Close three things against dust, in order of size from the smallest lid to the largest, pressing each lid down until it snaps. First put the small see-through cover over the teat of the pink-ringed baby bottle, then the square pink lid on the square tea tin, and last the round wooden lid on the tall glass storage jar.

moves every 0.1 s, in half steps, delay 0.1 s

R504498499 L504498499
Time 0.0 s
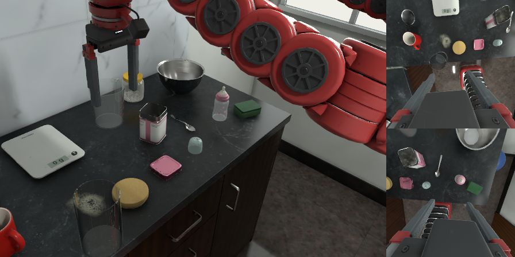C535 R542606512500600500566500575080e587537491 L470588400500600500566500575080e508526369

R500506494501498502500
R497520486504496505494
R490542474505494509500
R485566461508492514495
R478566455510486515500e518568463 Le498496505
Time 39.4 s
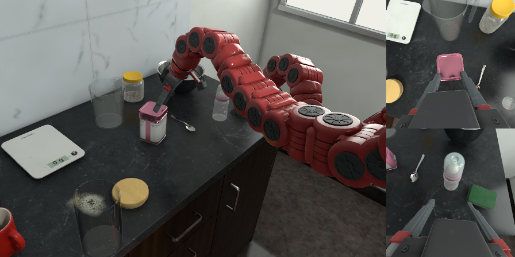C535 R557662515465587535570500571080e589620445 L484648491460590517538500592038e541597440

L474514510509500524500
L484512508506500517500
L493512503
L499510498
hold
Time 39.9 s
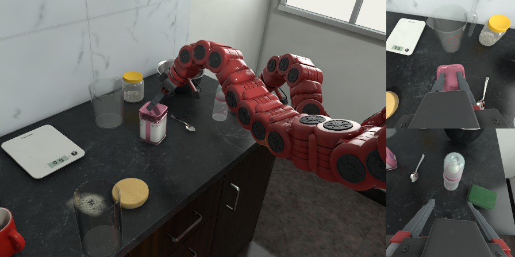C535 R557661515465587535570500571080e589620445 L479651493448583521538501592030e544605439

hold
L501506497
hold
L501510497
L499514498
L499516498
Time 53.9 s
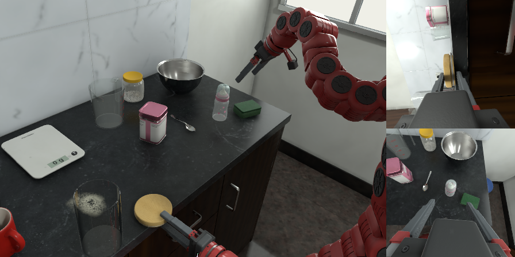C535 R557629515465587535570499571080e589588445 L495678402425500566500600500025e585647348

hold
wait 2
L502492499
L503476497
L505446490500498500500
L507416480501494502500
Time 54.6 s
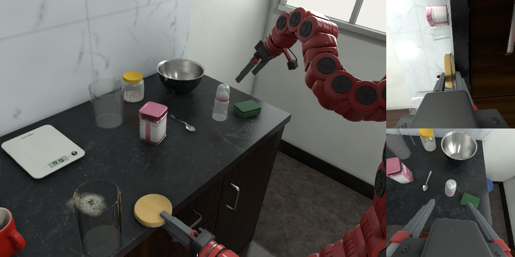C535 R557629515465587535570499571080e589588445 L495676402425501566501600499024e587646346

L509394467503490501500
L513382456503488501500
L513372450503486503500
L512368448504484505500
L511370446504484505500
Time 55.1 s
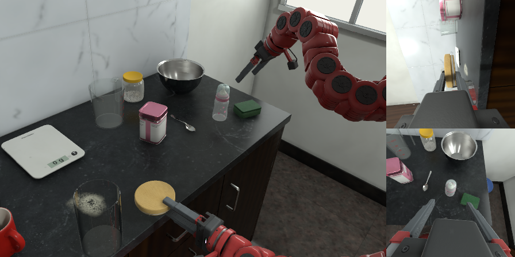C535 R557629514465587535570500571080e589588445 L497653394420503560502600499024e598636334

L507376446504484505500
L493400443501484504500
L472428440502484506500
L444466434501484504500
L427496432501484504500
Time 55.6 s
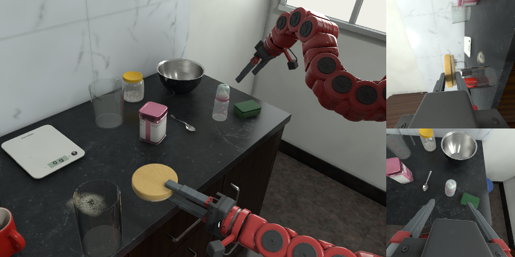C535 R557629515465587535570500571080e589588446 L496632382414501551501600500024e599626327

L428510442501488502500
L447512458500490500500
L471508475
L489500487500496500500
hold
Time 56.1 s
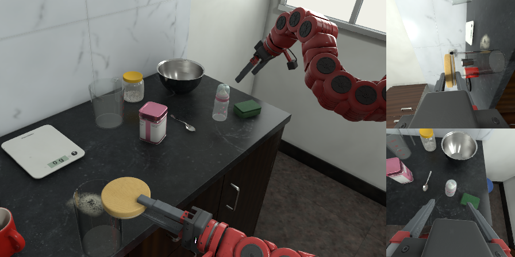C535 R556629514465587535570499571080e589588445 L483634372411500545500600500024e592628326

hold
hold
hold
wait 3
L493498505
L483498511
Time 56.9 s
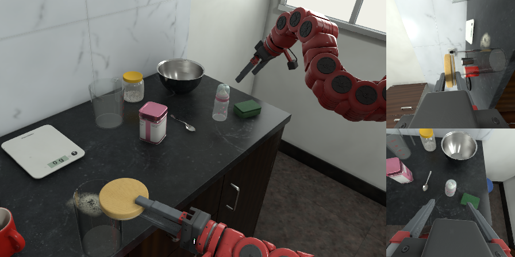C535 R557629515465587535570499571080e589588445 L483634372410500545500600500024e592628326

L464500518
L451502523
L450506526
L459508520
L475510514
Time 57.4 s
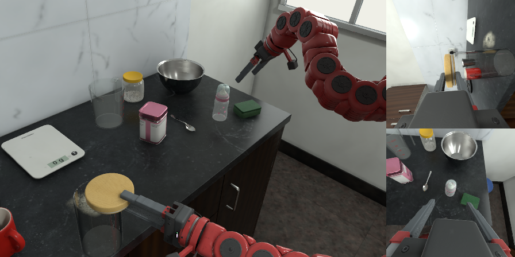C535 R556629515465587535570499571080e589588445 L473635377411499545500600501024e582631330

L490512506
hold
L502504499
hold
L502500499500500500516
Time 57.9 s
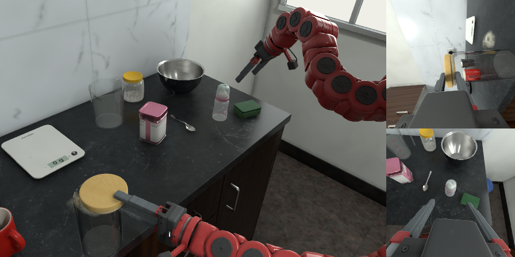C535 R557629514465587535570499571080e589588445 L472637378410500545500600500024e580632331

hold
hold
hold
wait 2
L511498496
L518498491500500500497
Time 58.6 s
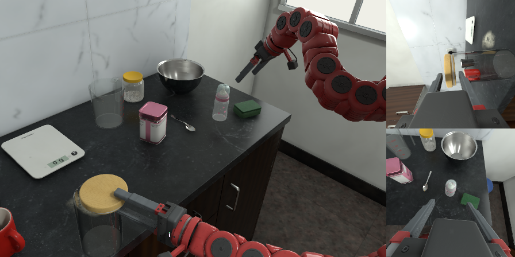C535 R557629515465587535570499571080e589588445 L472637378410500545500600500040e581632331

L528496485499500496500
L532494483494500490500
L527492487490502480494
L519492493485502473486
L510494498487500473500
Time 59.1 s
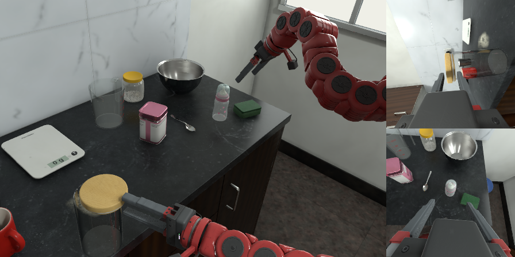C535 R557629515465587535570500571080e589588445 L477637375411509545508600496025e582622322

L504496500489498476500e465418466
L501498497490498480500e477448485
L501498497491498482500e486470497
L504498500491500482493e488482502
L505496502488502475500e480476503
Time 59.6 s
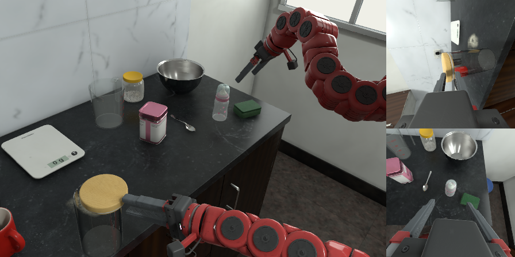C535 R557629515465587535570499571080e589588445 L477636374414528542525596488017e578610318

L506492504484502465495e467466504
L508496503480502459500e452468508
L508496503479502457497e438482517
L507496502478502455500e424490525
L505490502479502457500
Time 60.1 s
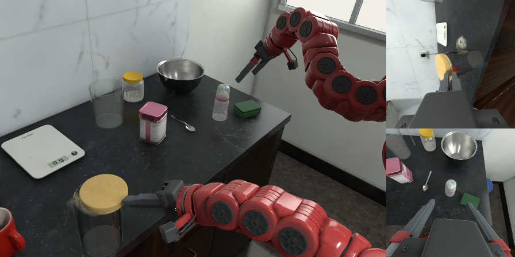C535 R557629515465587535570499571080e589588445 L478636375425554537549584476007e568606320

L504490500477502457500
L502492499480500459493
L501492497483498466500
L502492499489498476500
L503494501492498486500
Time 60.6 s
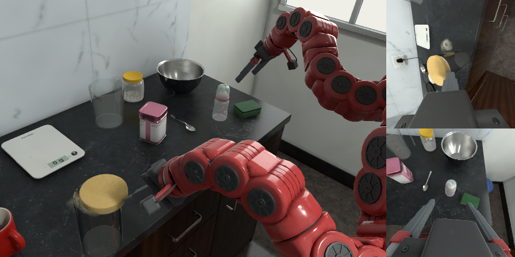C535 R556629514465587535570499571080e589588445 L478635375444578529570563465000e550600325

hold
hold
hold
hold
hold
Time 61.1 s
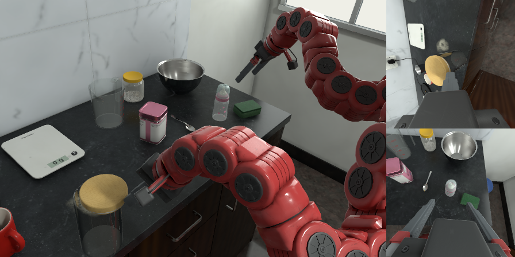C535 R557629514465587535570499571080e589588445 L479634375448581526573558464000e548599326

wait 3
L498496501501498502500
L495496504501496502500
L490496506501494502500
L486496508500494500500
L484496508
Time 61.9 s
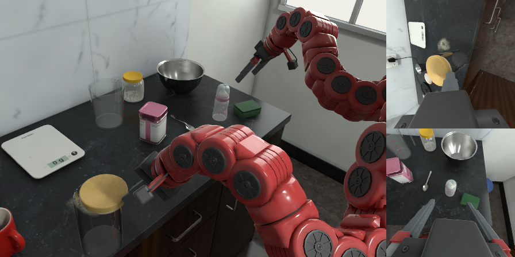C535 R557629514465587535570499571080e589588445 L477634376446581525573559466000e546598328

L484496508
L484498508500498500500
L483498506
L485498506
L488498507
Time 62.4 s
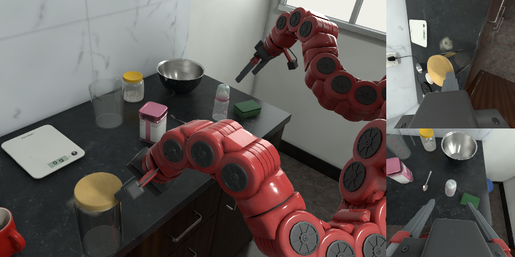C535 R557629514465587535570499571080e589588445 L472634378447581524574559467000e543598330

L491500505
L493500505
hold
hold
hold
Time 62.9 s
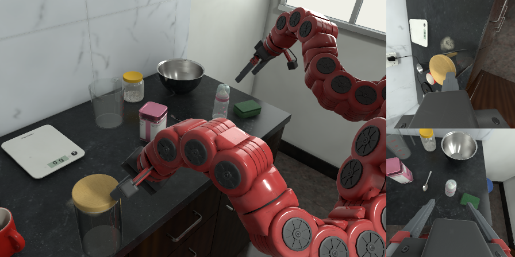C535 R557629514465587535570499571080e589588445 L471634379447581524574559467000e542598331

L502498499
hold
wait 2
L499492503
L493488505
L478484511
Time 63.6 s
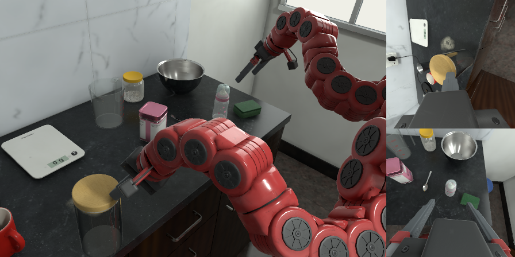C535 R557629514465587535570499571080e589588445 L470634379446581524574559467000e541597332

L463486516
L449488524
L446494527
L456502524
L469506514
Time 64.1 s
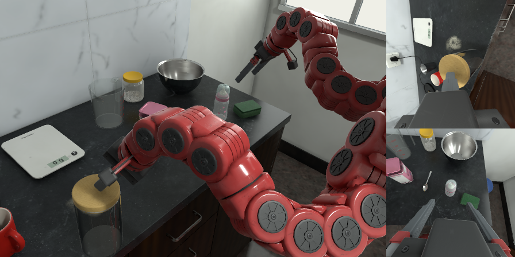C535 R556629514465587535570499571080e589588445 L460633384447581525574558467000e533596338

L486506508
L494506502
hold
hold
hold
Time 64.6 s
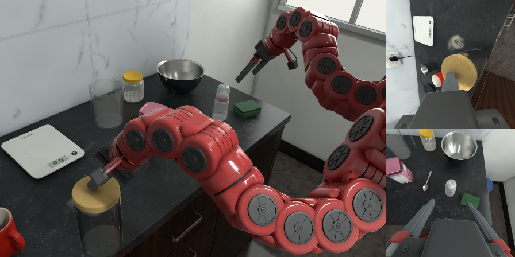C535 R557629514465587535570499571080e589588445 L458634385446581524574559467000e532596340

hold
L503500501
hold
L503502501
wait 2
L503504501
L503506501
L502510499
L502514499
L500516500
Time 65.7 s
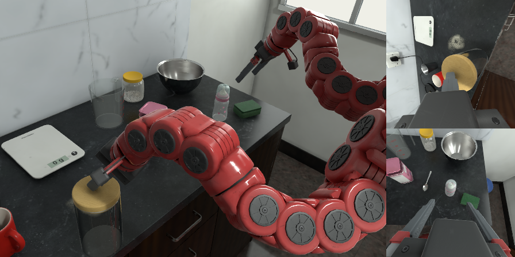C535 R557629514465587535570500571080e589588445 L458635385446580524573559467000e532597340

L501516502
hold
hold
L500508500
L500498500499500498510
L504478500499500498507
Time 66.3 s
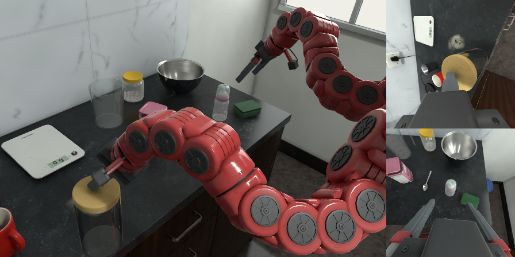C535 R557629514465587535570500571080e589588446 L458635385446580524573560467000e532597340

L508454499499500498531
L522432496
L535420491500500500540
L547420488500500500540e501450470
L550424489500500500540e505438462
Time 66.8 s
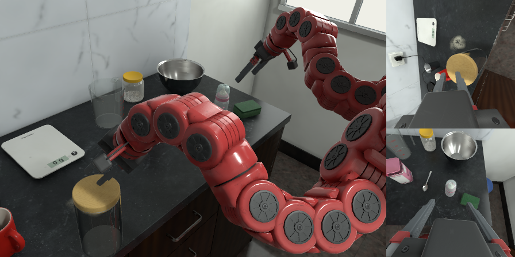C535 R557629515465587535570499571080e589588445 L461623384446580524573559467038e531590337

L543440490501500497535e506436459
L533456491e505446468
L519474495
hold
L506496500
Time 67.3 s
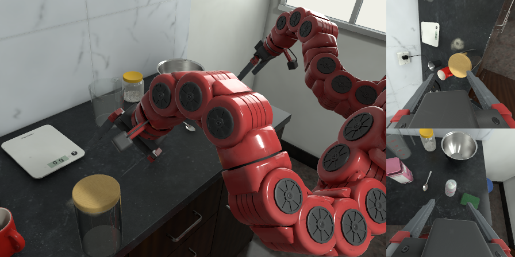C535 R556629514465587535570499571080e589588445 L468613382446581524574559467080e533580331

hold
hold
hold
hold
hold
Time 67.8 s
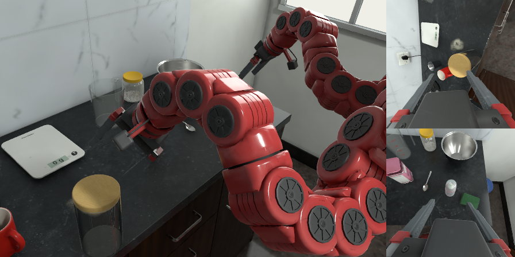C535 R556629514465587535570499571080e589588445 L469613382446581524574559467080e532580331

hold
hold
hold
hold
hold
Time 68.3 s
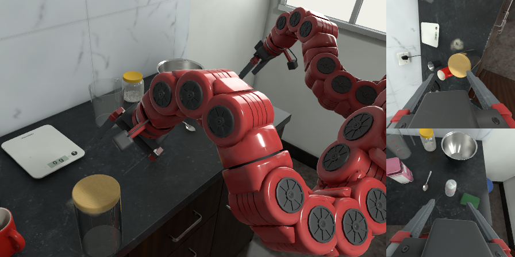C535 R556629514465587535570499571080e589588445 L469613382447581524574559467080e532580331

done
